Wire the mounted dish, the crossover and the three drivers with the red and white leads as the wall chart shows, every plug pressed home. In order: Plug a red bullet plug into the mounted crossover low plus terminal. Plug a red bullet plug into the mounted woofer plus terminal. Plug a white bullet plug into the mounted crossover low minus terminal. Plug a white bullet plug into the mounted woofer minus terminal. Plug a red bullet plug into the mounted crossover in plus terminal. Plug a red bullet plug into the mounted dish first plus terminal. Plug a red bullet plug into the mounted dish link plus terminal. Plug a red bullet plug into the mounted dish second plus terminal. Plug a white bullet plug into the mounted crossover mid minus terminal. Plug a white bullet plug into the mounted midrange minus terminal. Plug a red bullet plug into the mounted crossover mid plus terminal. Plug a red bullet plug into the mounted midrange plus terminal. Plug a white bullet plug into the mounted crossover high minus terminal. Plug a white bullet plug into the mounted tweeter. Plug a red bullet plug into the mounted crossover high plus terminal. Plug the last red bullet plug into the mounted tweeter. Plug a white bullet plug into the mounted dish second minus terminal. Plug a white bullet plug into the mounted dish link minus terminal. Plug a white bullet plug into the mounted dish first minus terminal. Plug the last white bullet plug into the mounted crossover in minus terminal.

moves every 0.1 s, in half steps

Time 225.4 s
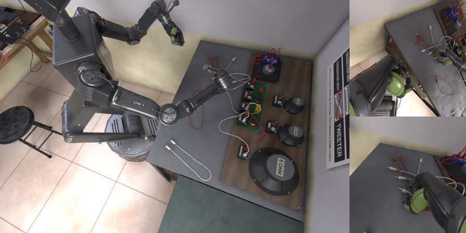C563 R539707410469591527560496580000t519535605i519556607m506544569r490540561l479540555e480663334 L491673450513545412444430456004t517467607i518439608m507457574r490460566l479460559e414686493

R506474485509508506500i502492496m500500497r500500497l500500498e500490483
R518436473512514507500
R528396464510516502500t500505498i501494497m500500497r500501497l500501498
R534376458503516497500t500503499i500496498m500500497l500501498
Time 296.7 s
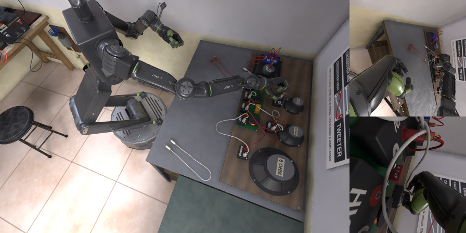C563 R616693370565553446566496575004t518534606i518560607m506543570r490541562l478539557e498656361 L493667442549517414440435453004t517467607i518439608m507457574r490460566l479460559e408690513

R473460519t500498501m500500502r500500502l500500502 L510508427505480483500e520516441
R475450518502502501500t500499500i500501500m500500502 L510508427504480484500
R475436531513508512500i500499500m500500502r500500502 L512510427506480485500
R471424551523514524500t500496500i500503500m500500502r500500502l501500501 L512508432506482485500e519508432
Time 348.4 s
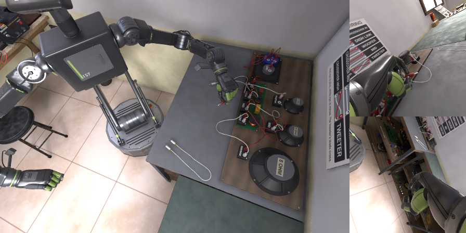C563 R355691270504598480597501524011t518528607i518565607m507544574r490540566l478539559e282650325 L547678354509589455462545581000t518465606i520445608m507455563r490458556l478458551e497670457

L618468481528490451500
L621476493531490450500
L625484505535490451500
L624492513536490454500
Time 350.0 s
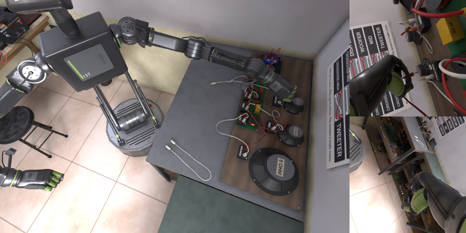C563 R355691270504598480597501524011t518528607i518565607m507544574r490540566l478539559e281650325 L617677363581553523473500596000t519465606i519444608m507455563r490457556l478458551e511653419

Li501504498r500500501
hold
hold
hold
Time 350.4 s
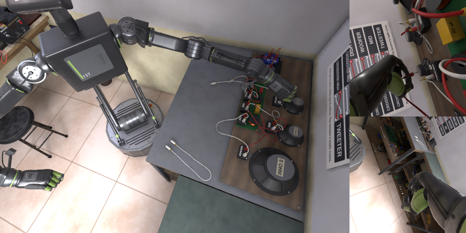C563 R355691270504598480597501524011t518528607i518565607m507544574r490540566l478539559e281650325 L617677363581553523473500596000t519465606i519444608m507455564r490458557l478458552e511653419

hold
L499496504
hold
hold
hold
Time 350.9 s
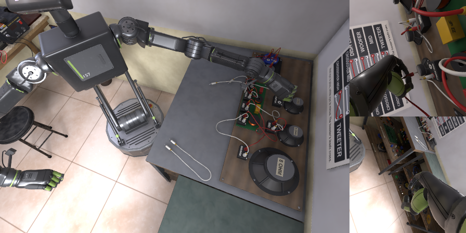C563 R355691270504598480597501524011t518528607i518565607m507544574r490540566l478539559e281650325 L617676364581553523472500596000t519465606i519444608m507455564r490458557l478458552e511653419

B498503501
B491510504
L499498504 B485517508
B486518508
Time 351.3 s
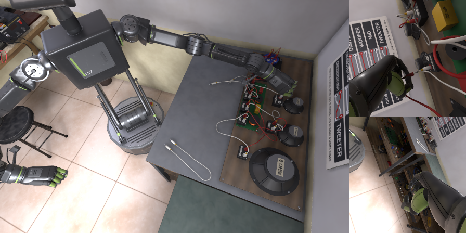C563 R359691275505598480597500526011t518528607i518565607m507544574r490540566l478539559e284650329 L620676373581553525471500596000t519465606i519444608m507455564r490458557l478458552e513654426

B492510504
hold
hold
hold
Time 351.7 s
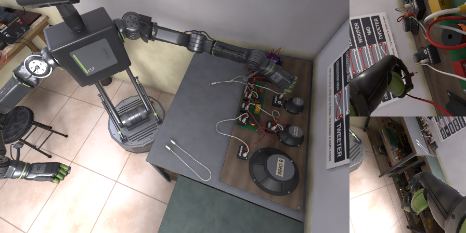C563 R361691276505598480597501526011t518528607i518565607m507544574r490540566l478539559e286650331 L621676375581553525471500596000t519465606i519444608m507455564r490458557l478458552e514654430

hold
hold
hold
hold
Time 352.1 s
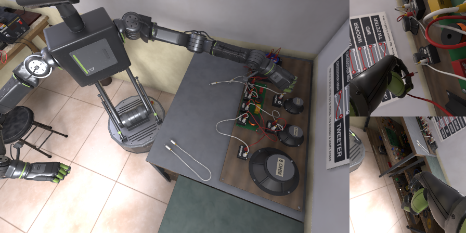C563 R361690277505598480597501526011t518528607i518565607m507544574r490540566l478539559e286650331 L621677376581553525471500596000t519465606i519444608m507455564r490458557l478458552e514654429

hold
hold
hold
L493496508494492509500t500497499i500502499
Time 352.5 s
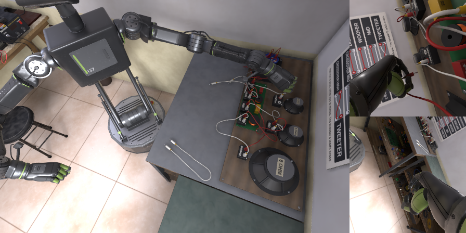C563 R361691277505598480597501526011t518528607i518565607m507544574r490540566l478539559e286650331 L621677376581554525470500595000t519465606i519444608m507455564r490458557l478458552e514654429

L484494513489484517500t500499500i500501500
L473490519481476527500t500502500i500498500
L461488527476470538500t500504500i500496500
L449484535474468543500t500507500i499491499m500500502r500501501l500501501
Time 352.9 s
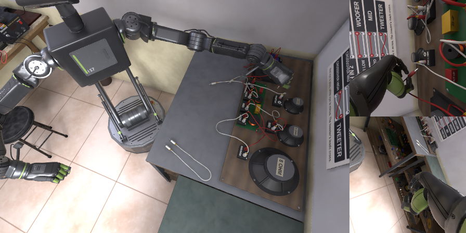C563 R361691277505598480597501526011t518528607i518565607m507544574r490540566l478539559e286650331 L614676380561574529452505588005t519468606i519441609m507455564r490458557l478458552e514653432

L438480542473470545500t499506500m500501505r500502503l500500503
L424476549474474548500t499502500m500501507r500503504l501502504
L415472556475480550500t499500500i500499500m499501507r500501506l500500503
L406472561477486551500t499499500l501502504
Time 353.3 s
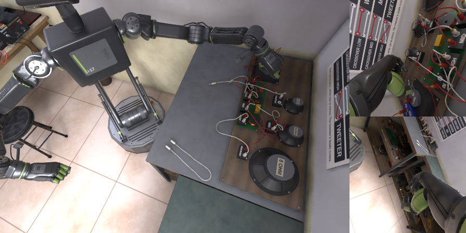C563 R361691277505598480597501526011t518528607i518565607m507544574r490540566l478539559e286650331 L596672391527594520437501578011t518471606i518435608m506457572r490460563l478459556e514652443

L403478564479492552500m500500503r500499503
L408490568481498553500r500500502l501501503
L418506568481504553500m500500501
L436536567477508551500r500500501
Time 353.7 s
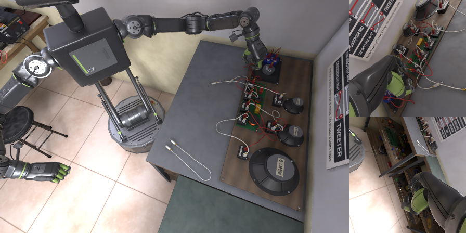C563 R361691277505598480597501526011t518528607i518565607m507544574r490540566l478539559e286650331 L576672404491599506439489578010t518471606i518435608m506457574r490460565l479461559e512650459

L459564563472508547500
L483580552464498535500
L499580539458488520500
L502556527467486508500
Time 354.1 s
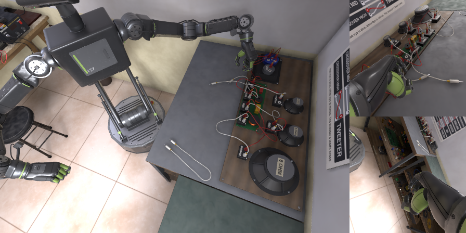C563 R361691277505598480597501526011t518528607i518565607m507544574r490540566l478539559e286650331 L572688413471593479438498578010t518471606i518435608m506457574r490460566l479461560e506662463

L498526514478490502500
L498506506489494500500
L497502501
L498500499500498500500
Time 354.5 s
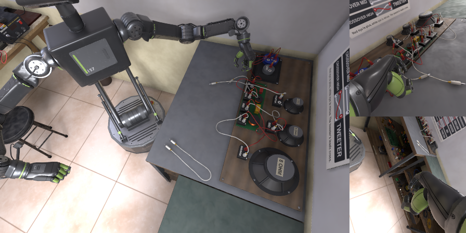C563 R361691277505598480597501526011t518528607i518565607m507544574r490540566l478539559e286650331 L572690414471591471435504576010t518471606i518435608m506457574r490460566l479461560e503667464

hold
hold
hold
hold
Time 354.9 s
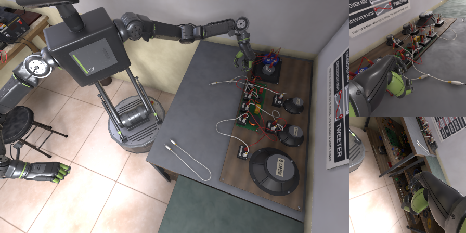C563 R361691277505598480597501526011t518528607i518565607m507544574r490540566l478539559e286650331 L572690414471591471434504575010t518471606i518435608m506457574r490460566l479461560e502667464

hold
hold
L501498498
hold
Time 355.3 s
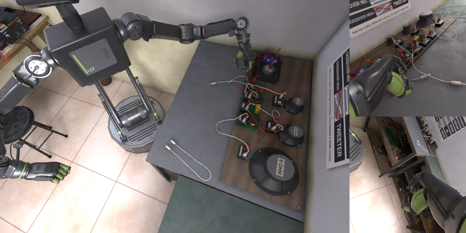C563 R361691277505598480597501526011t518528607i518565607m507544574r490540566l478539559e286650331 L572690414471591471434504575010t518471606i518435608m506457574r490460566l479461560e502667464

hold
hold
L483516484498494499500
L467534469498488499500
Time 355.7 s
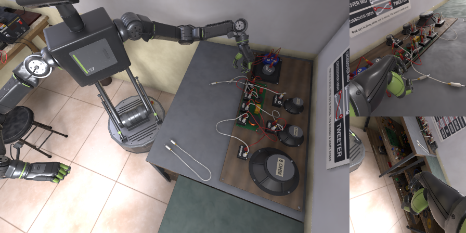C563 R361691277505598480597501526011t518528607i518565607m507544574r490540566l478539559e286650331 L570693412473591469432504573010t518471606i518435608m506457574r490460566l479461560e501669464

L459542462497486501500
L462540465497486501500
L473538476
L486536488
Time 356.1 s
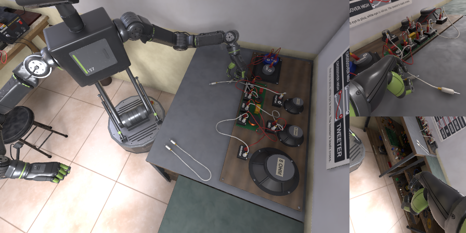C563 R361691277505598480597501526011t518528607i518565607m507544574r490540566l478539559e286650331 L564701406475591466427505568010t518471606i518435608m506457574r490460566l479461560e493680464

L495530496
L498524499t500495500i500505500
L498516499
L497510501i500505500
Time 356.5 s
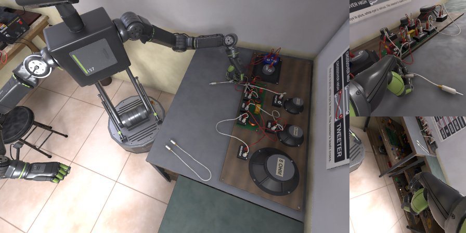C563 R361691277505598480597501526011t518528607i518565607m507544574r490540566l478539559e286650331 L564705405475591466427505568005t518467606i518437608m506457574r490460566l479461560e492681464

L497510501i500500499
hold
Lt500502500i501503499
Lt500500499i501506499m500500498r500500498l500500498
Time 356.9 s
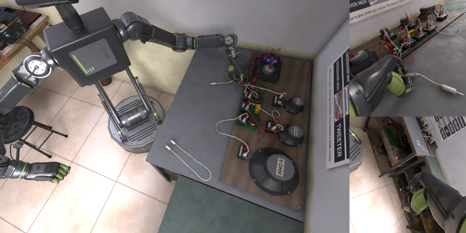C563 R361691277505598480597501526011t518528607i518565607m507544574r490540566l478539559e286650331 L564705405475591466427505568004t518466605i518438607m506457574r490460566l479461559e492681464

Lt500496498i501508497m500500497r500500497
Lt500494498i501508497m500500497r500500497l501500497
Lt500494498i501507498m500500497r500500497
Lm500500497r500500497l501499498
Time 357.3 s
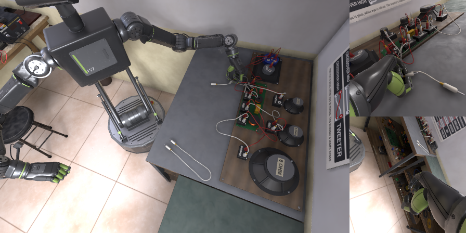C563 R361691277505598480597501526011t518528607i518565607m507544574r490540566l478539559e286650331 L564705405475591466427505568000t519464605i519442606m506457570r490460562l479461556e492681464

Lt500495498i501506498m500500497r500500497l500500498
Li501506498
L498500499t499500500i500501500m500500501r500500501l501500501
L499496497t499505502i499496501m500500505r500499504l500500503
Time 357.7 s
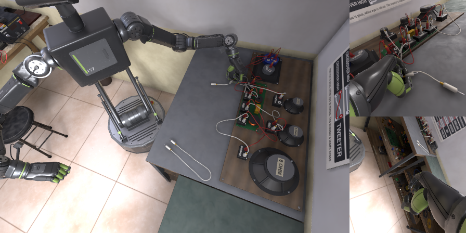C563 R361691277505598480597501526011t518528607i518565607m507544574r490540566l478539559e286650331 L564705405475591466427505568000t518464605i519442606m506457568r491460561l479460555e492681464

Lt499507501i498493501m500500506r500500504l500500503
L498492499t499507502i498492502m500500502l500500503
L498480499t500505501i499494502m500500502r499500502l500500502
L510460513t500502501i500498501
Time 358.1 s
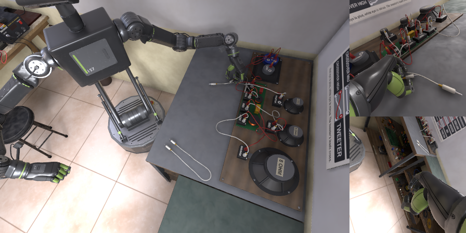C563 R361691277505598480597501526011t518528607i518565607m507544574r490540566l478539559e286650331 L564702405474591467427504568012t517472607i517434608m506457573r490460565l479460559e492681464

L536434545t500500499r500500502
L546426562i500501499r500500501
L534448544
L516476519
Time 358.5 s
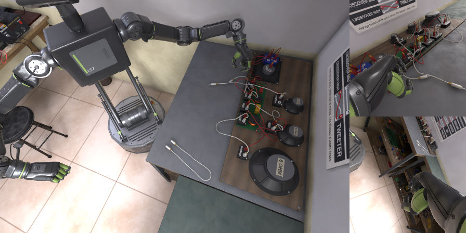C563 R361690277505598480597501526011t518528607i518565607m507544574r490540566l478539559e286650331 L571691415474590466427505568011t517472606i517434608m506457574r490460566l479460559e498672466

hold
hold
hold
hold
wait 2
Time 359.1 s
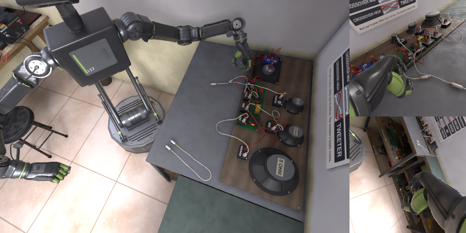C563 R361691277505598480597501526011t518528607i518565607m507544574r490540566l478539559e286650331 L572690415474591466427505568011t517472606i517434608m506457574r490460566l479460559e499671466

L484516485500492500500
L469534470500484500500
L461542463500482500500
L465538464501484498500
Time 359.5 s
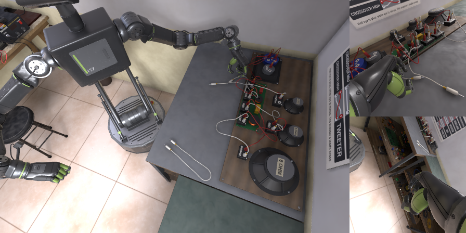C563 R361691277505598480597501526011t518528607i518565607m507544574r490540566l478539559e286650331 L566697409478591464420504560011t517472606i517434608m506457574r490460566l479460559e493679466

L476538473
L486538486500496500500
L495534496
L498528499t500496500i501505500
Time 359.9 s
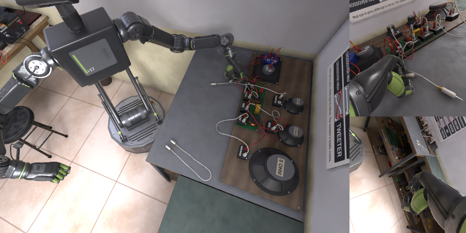C563 R361691277505598480597501526011t518528607i518565607m507544574r490540566l478539559e286650331 L563705406479591464418504557011t518471605i517435608m506457574r490460566l479460559e488684465

L500518500
L500516500t499496501i500505500
L501516498i500505500
hold
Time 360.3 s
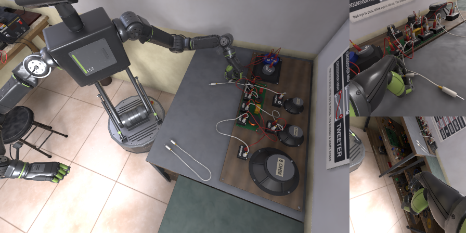C563 R360691277505598480597500526011t518528607i518565607m507544574r490540566l478539559e286650331 L563705406480591463418505557004t519468605i518441608m506457574r490460566l479460559e488684465

Lt499498501i501505500
Lt499497502i501505501
Lt499498502
Lt499498500i500502498
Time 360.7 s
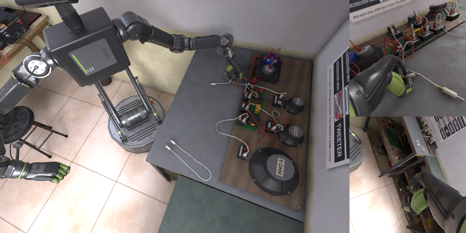C563 R360691277505598480597501526011t518528607i518565607m507544574r490540566l478539559e286650331 L563705406480591463418505557001t519467606i519444609m506457574r490460566l479460559e488684465

Lt499494498i501506496m500500498r500500497l500500498
Lt499491497i501509495m500500497
Lm500500497r500500497l501500497
L501502498499506497500m500500497r500500497
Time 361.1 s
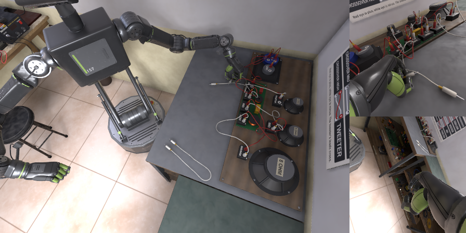C563 R360691277505598480597501526011t518528607i518565607m507544574r490540566l478539559e286650331 L563705406480591463418505558000t519465605i519445607m506457571r490460563l479460557e488684465

L502476494497514490500m500500497l501499498
L504436489497522481500t499492497m500500497r500500497l500500498
L507392481498526469500t500494497i501506497m500500497l500500498
L509370473503526460500t500496498i501504498m500500497r500499497l500500498
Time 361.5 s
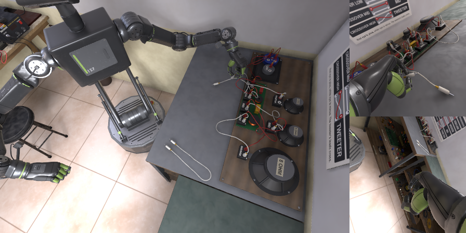C563 R361690277505598480597501526011t518528607i518565607m507544574r490540566l478539559e286650331 L565690403490593465431519570000t518465606i519445608m507457567r490460560l479460554e491681466

L511364468512526455500m500500497l500499498
L514372465518524451500m500499498
L519388464524520447500t500495498i501505498r500499499l500499499
L525412465526518446500i501506497m500499499r500499499l500499499
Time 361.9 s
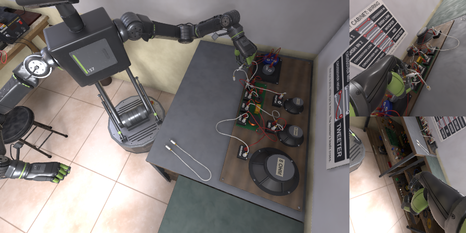C563 R361691277505598480597501526011t518528607i518565607m507544574r490540566l478539559e286650331 L570664397521595479453529583000t518466606i519445608m507456564r490459558l478459552e501669466

L528438468529518445500t500493497i501507496m500499499
L529468471531516446500t500492496r499499499
L532496474533514446500t500491496i501508496l500500499
L535520477533514444500i502509495m500500499r500499499
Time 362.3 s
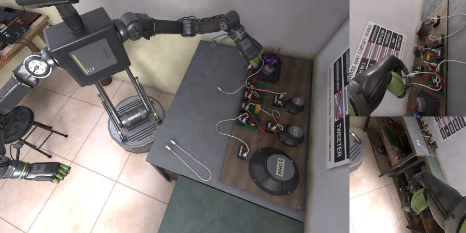C563 R361691277505598480597501526011t518528607i518565607m507544574r490540566l478539559e286650331 L578659392556583497474522594000t518465606i519445608m507455563r490458556l478458551e505659467

L533542481533516446500
L532560485533516446500
L530572490531516446500t501490495
L523568492527514450500
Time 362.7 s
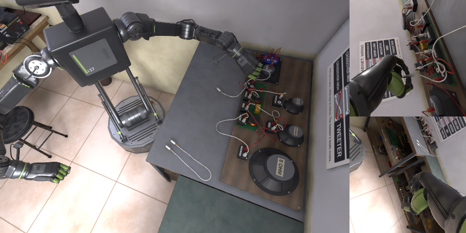C563 R361691277505598480597501526011t518528607i518565607m507544574r490540566l478539559e286650331 L587671389584554505490505599000t518465607i520446608m507455563r490457556l478458551e503663468

L512546496517510464500
L505522498509506478500t500493496i500506496
L502510501504504489500t500496498i499504498
L500502500m500500501
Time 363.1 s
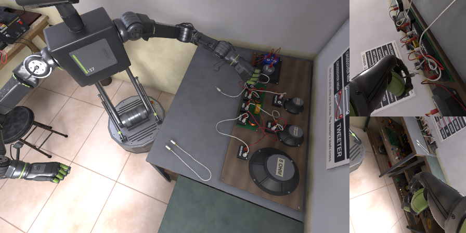C563 R361691277505598480597501526011t518528607i518565607m507544574r490540566l478539559e286650331 L588676389591541505495499600000t518466607i519445608m507455563r490457556l478458551e500668469

Lr500500501l501500501
hold
hold
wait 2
L480498503494496510500t500497499i500502499
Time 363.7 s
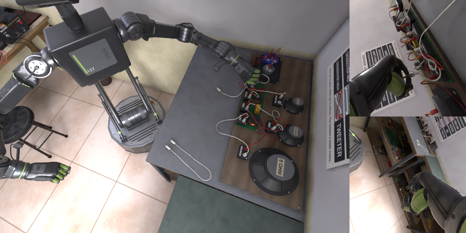C563 R361691277505598480597501526011t518528607i518565607m507544574r490540566l478539559e286650331 L588676388591542505494500600001t518466607i519445608m507455563r490457557l478458552e500668469

L455494504486492524500t500499500i500501500
L423484510480490539500t500502500i500498500
L399474515477488551500t500504500i499496500
L385468518479486558500t500508500i499490499m500501502r500501502l500501501
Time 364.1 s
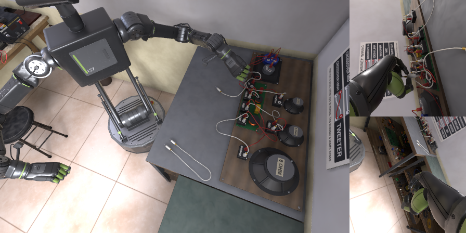C563 R361691277505598480597501526011t518528607i518565607m507544574r490540566l478539559e286650331 L570673391573568503485512598005t518469607i518442609m507455564r490457557l478458552e496671471

L385468518482484560500i499491499m500501505l500500503
L386478514483484562500t500501499m500500506r500503504l500502505
L392488510483486562500i500499500m500500506r500503504l500501503
L404502502484486560500m500500505
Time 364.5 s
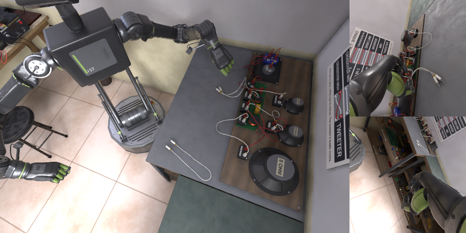C563 R361691277505598480597501526011t518528607i518565607m507544574r490540566l478539559e286650331 L545671393538593498469515594012t518472606i517434608m507456571r490461562l478460556e495673471

L411518496483484562500m500501504r500500502l500500502
L425536489483484562500r500500502
L438552483483484562500
L452566481482484562500r500500502l501500501
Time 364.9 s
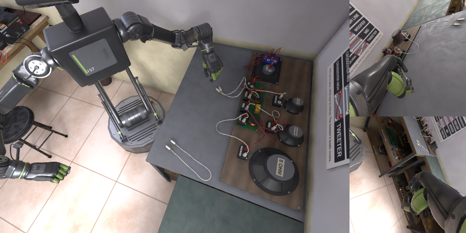C563 R361691277505598480597501526011t518528607i518565607m507544574r490540566l478539559e286650331 L528680390495599487453509588011t518472606i518435608m507457574r490461564l478460558e491680468

L462568482481484557500r500499502l501501502
L475552488483486543500r500499501l500500501
L487530495488492525500r500499501l500500501
L496514499493496512500
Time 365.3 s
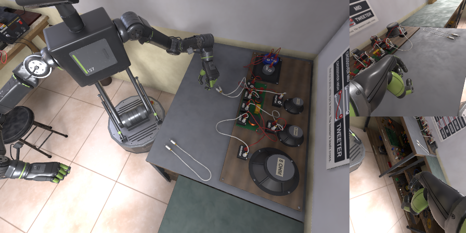C563 R361691277505598480597501526011t518528607i518565607m507544574r490540566l478539559e286650331 L522689387470592475444504583011t518472606i518435608m507457574r490460566l479460560e483688466

L498506499498498506500
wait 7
L502500501
hold
hold
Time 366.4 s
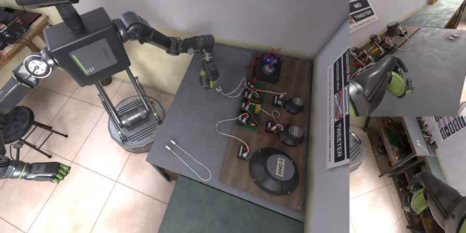C563 R361691277505598480597501526011t518528607i518565607m507544574r490540566l478539559e286650331 L522690387469591474443504582011t518472606i518435608m507457574r490460566l479460560e482689466

hold
L484518487
L467538474497500501500
L459546468
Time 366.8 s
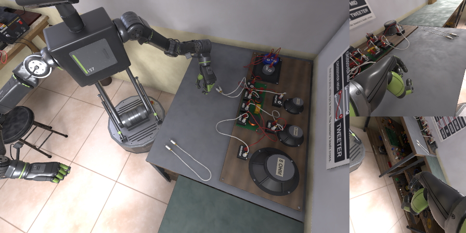C563 R361691277505598480597501526011t518528607i518565607m507544574r490540566l478539559e286650331 L518695383468591473443504582011t518472606i518435608m507457574r490460566l479460560e479691465

L463544470
L474542479e469522492
L487538490e473518493
L494532498
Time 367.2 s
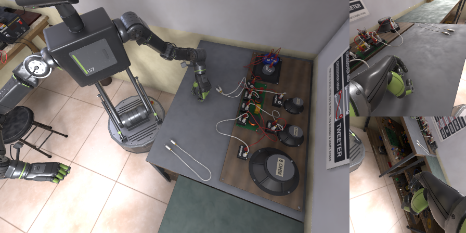C563 R361691277505598480597501526011t518528607i518565607m507544574r490540566l478539559e286650331 L513704379468591473443504582011t518472606i518435608m507457574r490460566l479460560e472696464

L500524500t500495500i501505500
L502514501
L502516501t499496501i500505500
Li500505500
